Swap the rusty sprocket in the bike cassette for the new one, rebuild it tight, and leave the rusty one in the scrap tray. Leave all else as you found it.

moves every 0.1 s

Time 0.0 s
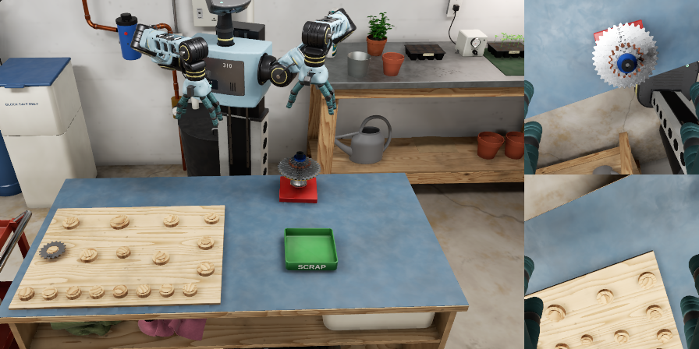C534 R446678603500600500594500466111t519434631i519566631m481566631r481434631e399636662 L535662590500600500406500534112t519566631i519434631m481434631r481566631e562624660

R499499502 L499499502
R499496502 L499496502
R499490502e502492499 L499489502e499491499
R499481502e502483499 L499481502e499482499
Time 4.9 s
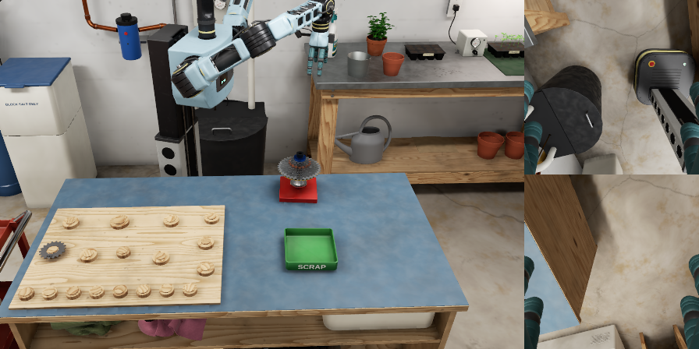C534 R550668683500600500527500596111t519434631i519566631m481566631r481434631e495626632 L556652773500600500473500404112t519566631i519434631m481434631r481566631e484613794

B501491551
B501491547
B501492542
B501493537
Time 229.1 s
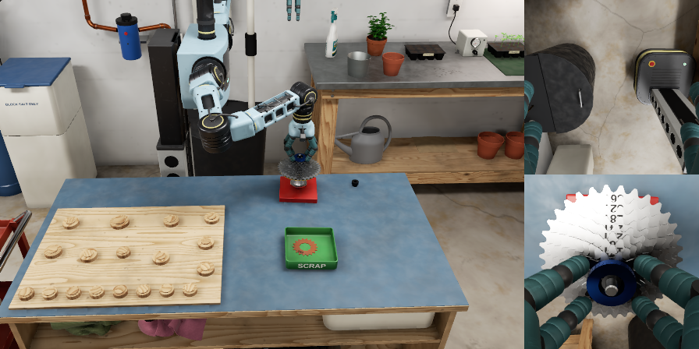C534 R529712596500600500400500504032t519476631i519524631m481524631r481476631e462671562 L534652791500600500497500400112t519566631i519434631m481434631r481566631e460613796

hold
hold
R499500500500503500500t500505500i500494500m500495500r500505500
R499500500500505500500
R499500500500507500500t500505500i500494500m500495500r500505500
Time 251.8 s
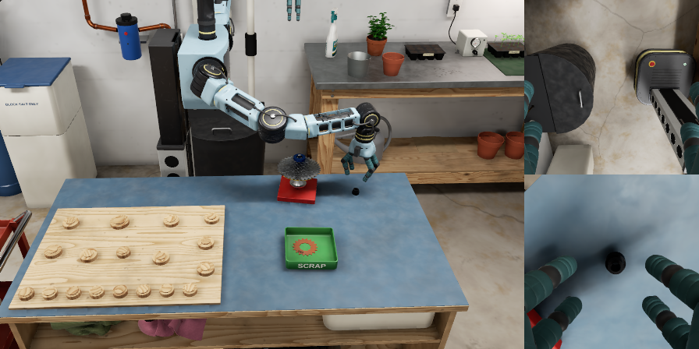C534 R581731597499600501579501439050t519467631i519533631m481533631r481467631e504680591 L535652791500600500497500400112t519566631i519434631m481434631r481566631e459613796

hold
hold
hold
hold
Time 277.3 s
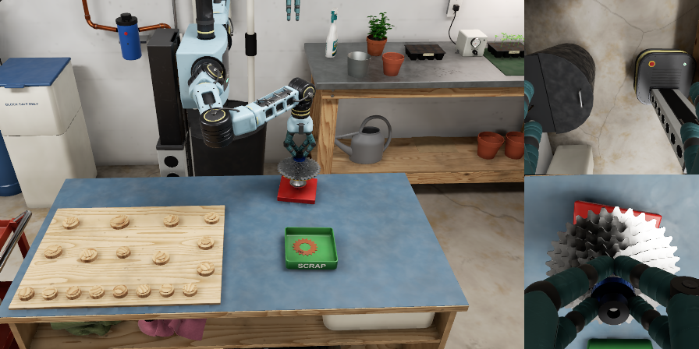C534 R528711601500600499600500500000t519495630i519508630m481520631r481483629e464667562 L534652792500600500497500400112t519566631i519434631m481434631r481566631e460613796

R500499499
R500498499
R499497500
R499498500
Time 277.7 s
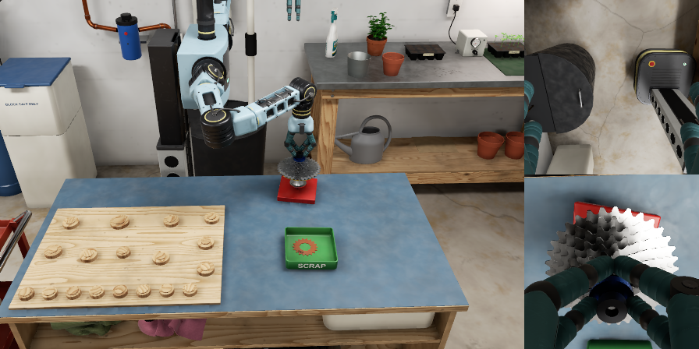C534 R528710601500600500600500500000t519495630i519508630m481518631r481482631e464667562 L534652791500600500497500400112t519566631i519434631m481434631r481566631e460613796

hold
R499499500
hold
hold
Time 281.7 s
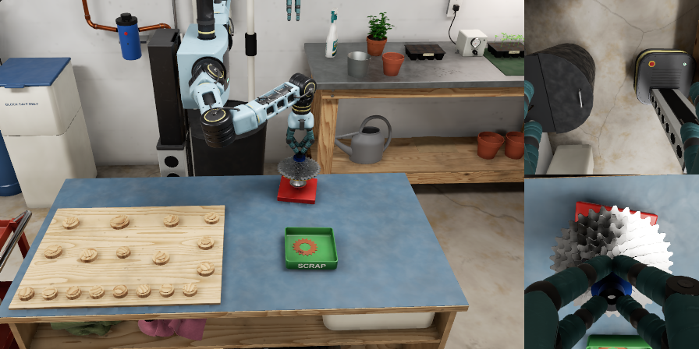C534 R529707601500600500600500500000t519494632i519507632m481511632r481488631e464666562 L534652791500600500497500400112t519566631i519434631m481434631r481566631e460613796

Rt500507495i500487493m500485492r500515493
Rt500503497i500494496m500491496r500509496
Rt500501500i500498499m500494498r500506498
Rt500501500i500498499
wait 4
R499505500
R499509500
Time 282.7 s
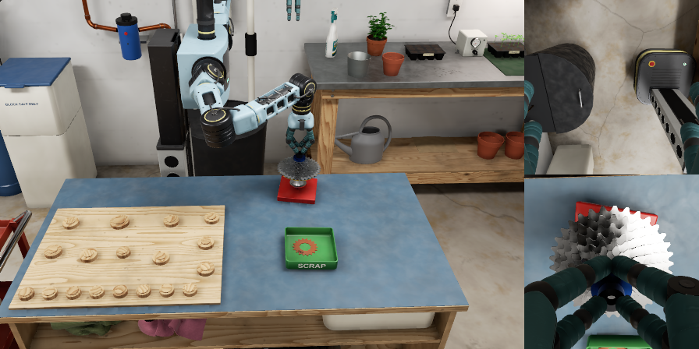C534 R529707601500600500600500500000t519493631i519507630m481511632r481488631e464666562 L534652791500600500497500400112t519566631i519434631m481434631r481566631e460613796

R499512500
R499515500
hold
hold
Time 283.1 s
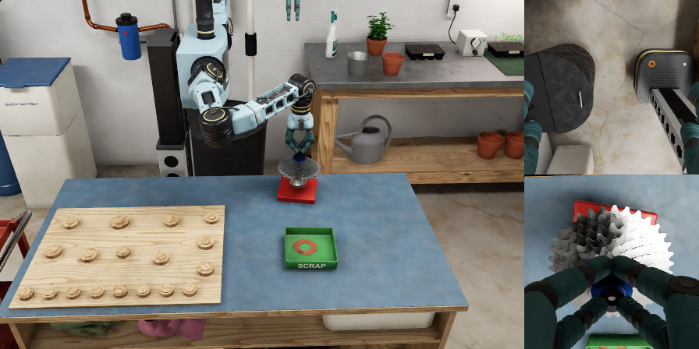C534 R528708601501600499600499500000t519493631i519507630m481512631r481489630e464666562 L534652792500600500497500400112t519566631i519434631m481434631r481566631e460613796

R499509499m500493498
R500505499
R500500499
R499497499
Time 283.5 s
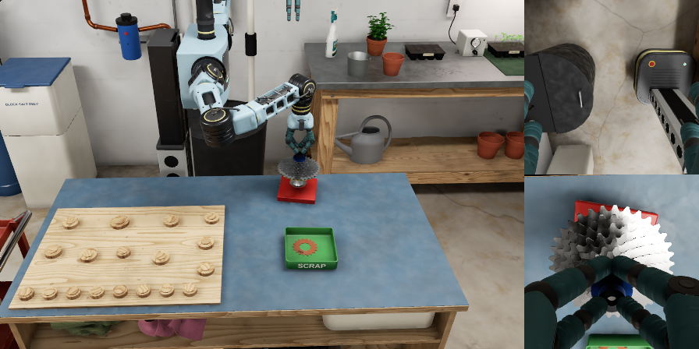C534 R528708601501600499600499500000t519493631i519507630m481511631r481489631e464667562 L534652792500600500497500400112t519566631i519434631m481434631r481566631e460613796

R499497500
hold
hold
R498498500
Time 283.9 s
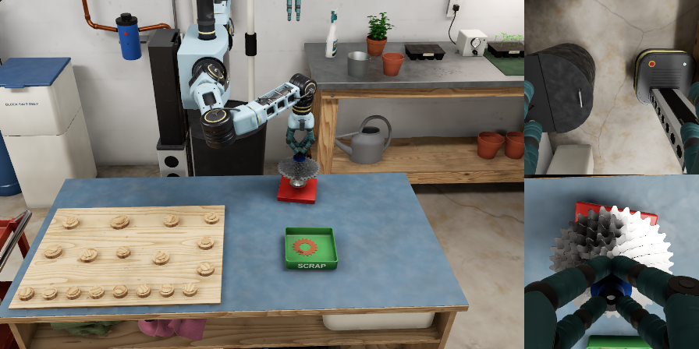C534 R529707601500600500600500500000t519493631i519507630m481511631r481488631e464666562 L534652791500600500497500400112t519566631i519434631m481434631r481566631e460613796

hold
hold
R499498500
hold
R499497500
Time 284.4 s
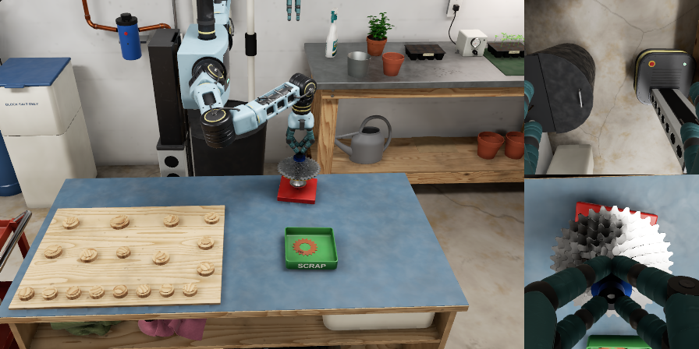C534 R528707601500600500600500500000t519493631i519507630m481508630r481491631e464666562 L534652791500600500497500400112t519566631i519434631m481434631r481566631e459613796

Rt500502499i500497499r500506498
hold
R499500500
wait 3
Rr500502499
Rt500498500i500501499m500502500r500498500
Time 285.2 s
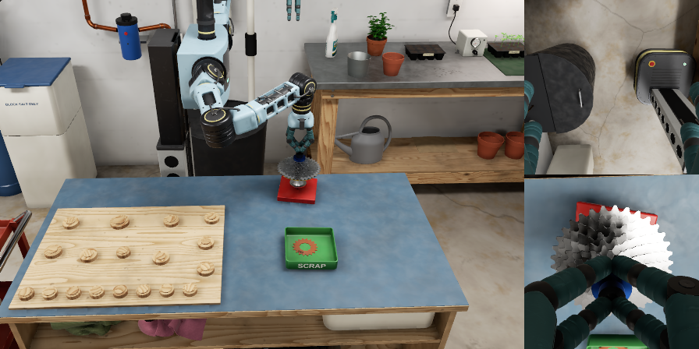C534 R528706601500600500600500500000t519493630i519507631m481507630r481493630e464666562 L534652791500600500497500400112t519566631i519434631m481434631r481566631e460613796

R499499500t500490501i500509500m500510501r500490501
Rt500485501i500515501m500515501r500486501
Rt500487500m500513501r500487501
hold
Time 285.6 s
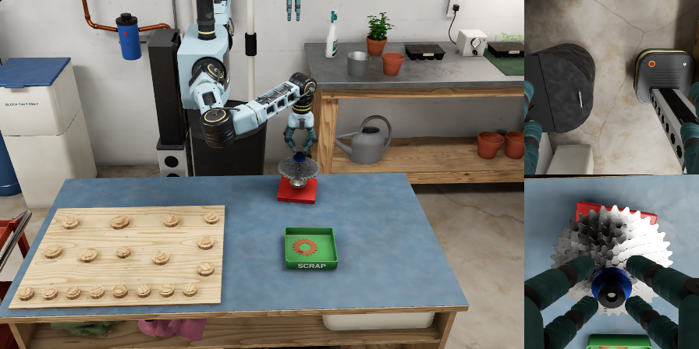C534 R528706601500600500600500500025t519479631i519520631m481520631r481480631e464666562 L534652791500600500497500400112t519566631i519434631m481434631r481566631e460613796

Ri500504500
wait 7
R499500500
R499502500
R499506500
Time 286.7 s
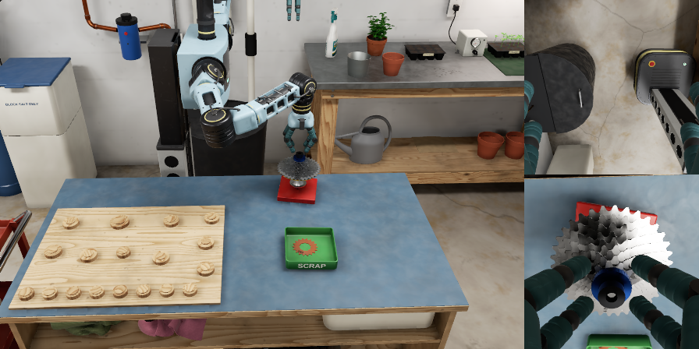C534 R529706601500600500600500500029t519477631i519523631m481522631r481477631e464666562 L534652791500600500497500400112t519566631i519434631m481434631r481566631e460613796

R499509500
R499510500
R498508500
hold
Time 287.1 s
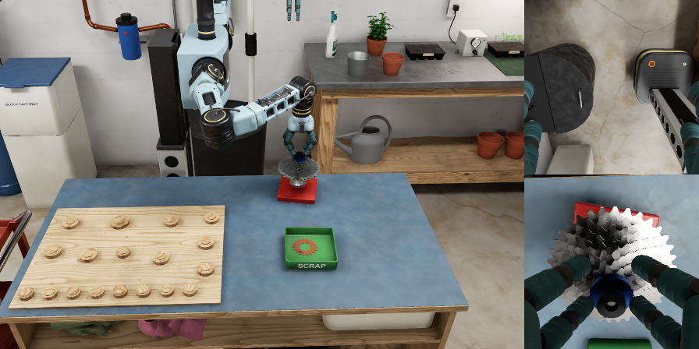C534 R528710601500600500600500500029t519477631i519523631m481522631r481477631e464667562 L534652791500600500497500400112t519566631i519434631m481434631r481566631e460613796

hold
hold
Rt500504500i500495500m500496500r500505500
hold
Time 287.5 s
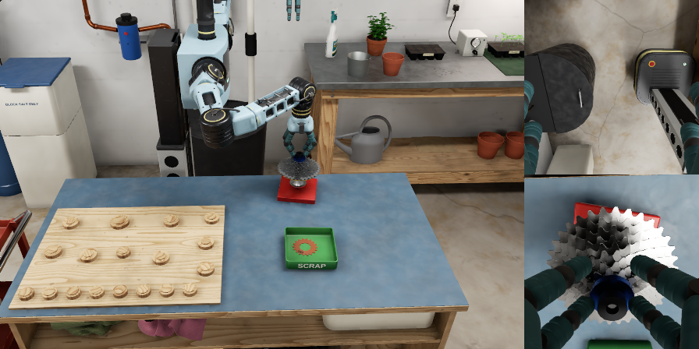C534 R528710601500600500600500500025t519479631i519520631m481521631r481479631e463666562 L534652791500600500497500400112t519566631i519434631m481434631r481566631e460613796

Rt500500501i500498499m500499499r500502499
Rt500504499i500492498m500492498r500508498
Rt500509497i500486495m500485495r500515495
Rt500514494i500479491m500478491r500522491
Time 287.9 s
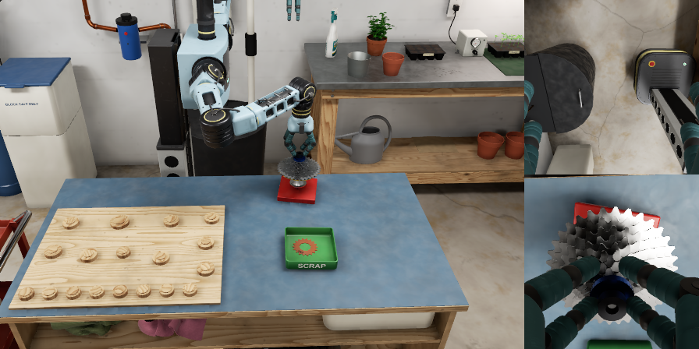C534 R528710601500600500600500500007t519486629i519510628m481518631r481483631e463666562 L534652791500600500497500400112t519566631i519434631m481434631r481566631e460613796

Rt500498501i500505501m500500501r500499500
Ri500512504
Ri500513505
hold
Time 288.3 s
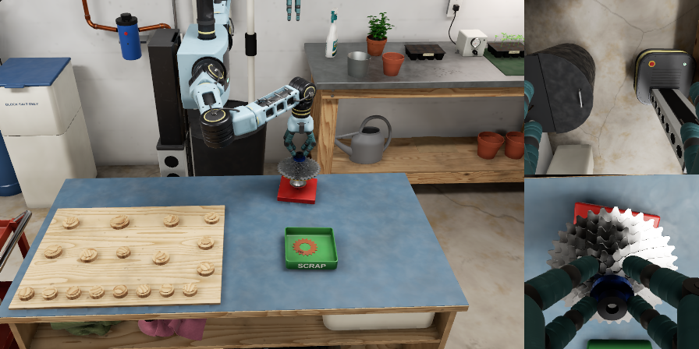C534 R528710601500600500600500500018t519483631i519517631m481520632r481481631e463666562 L534652791500600500497500400112t519566631i519434631m481434631r481566631e460613796

Rm500498500
Rr500501500
Rm500498499r500502500
R499499500
R499498500m500497499
Rr500502500
R499498500
Rm500497499r500503500
hold
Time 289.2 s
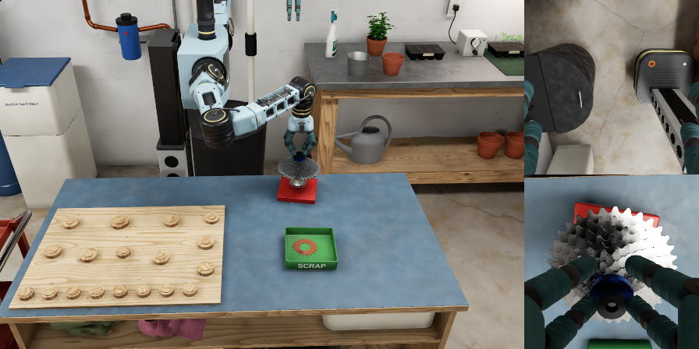C534 R528710601500600500600500500019t519482631i519518631m481519631r481481632e463666562 L534652791500600500497500400112t519566631i519434631m481434631r481566631e460613796

Rr500503499
Rm500496499
Rt500494500i500506500m500503499r500497499
Rt500482500i500518500m500517499r500483499
Rt500476500i500524500m500528498r500472498
Rm500521500r500479499
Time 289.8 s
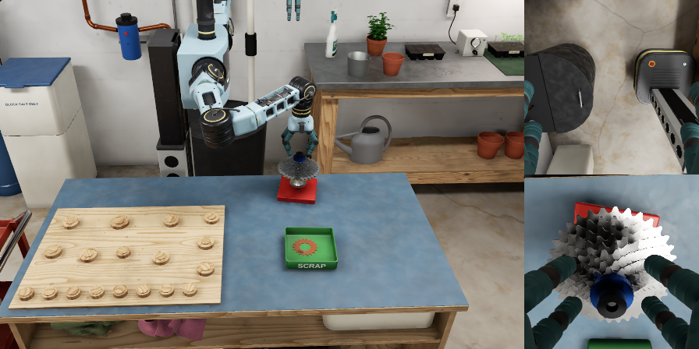C534 R528709601500600500600500500057t519462631i519536632m481537631r481463631e463666562 L534652791500600500497500400112t519566631i519434631m481434631r481566631e460613796

Rm500511500r500489500
hold
R499499500
R499493500
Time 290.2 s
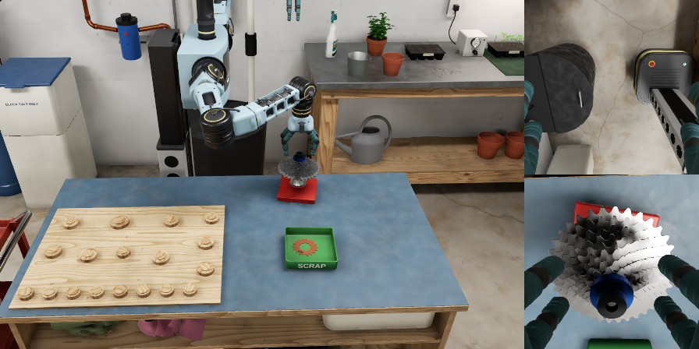C534 R528709601500600500600500500069t519457631i519543631m481543631r481456631e464666562 L534652791500600500497500400112t519566631i519434631m481434631r481566631e460613796

R499485500r500501500
R499472500
R499461500
R499455500
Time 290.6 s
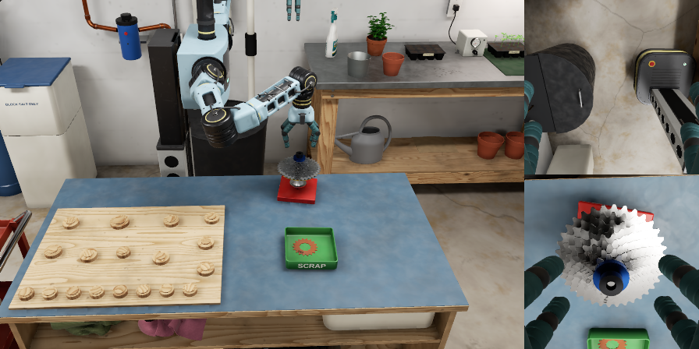C534 R529699601500600500600500500069t519457631i519543631m481543631r481457631e465666563 L534652791500600500497500400112t519566631i519434631m481434631r481566631e460613796

R498456500
R498465500e513497503
R499475500e511496503
R499486500
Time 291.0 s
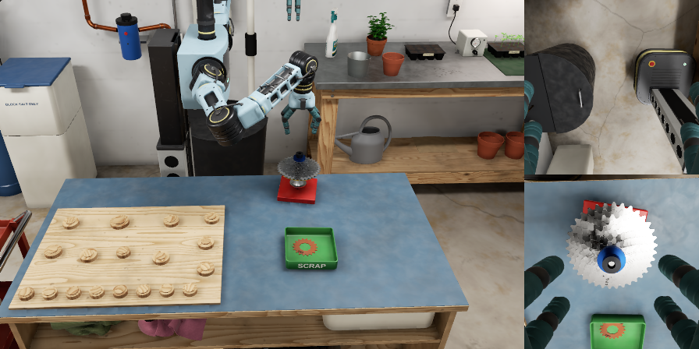C534 R528688601500600500600500500069t519457631i519543631m481543631r481457631e470666564 L534652791500600500497500400112t519566631i519434631m481434631r481566631e460613796

hold
hold
hold
hold
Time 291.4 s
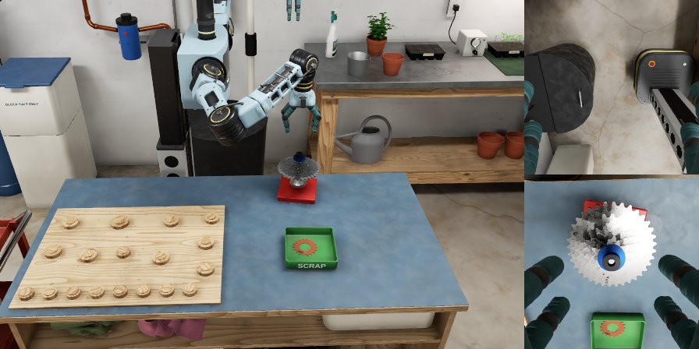C534 R529687601500600500600500500069t519457631i519543631m481543631r481457631e470665564 L534652791500600500497500400112t519566631i519434631m481434631r481566631e460613796

hold
hold
hold
hold
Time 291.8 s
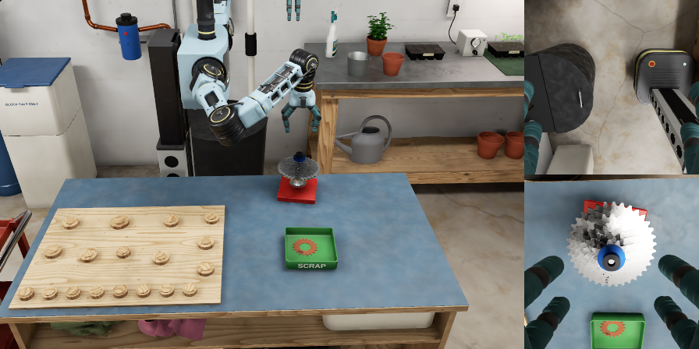C534 R529687601500600500600500500069t519457631i519543631m481543631r481457631e470665564 L534652791500600500497500400112t519566631i519434631m481434631r481566631e460613796

done
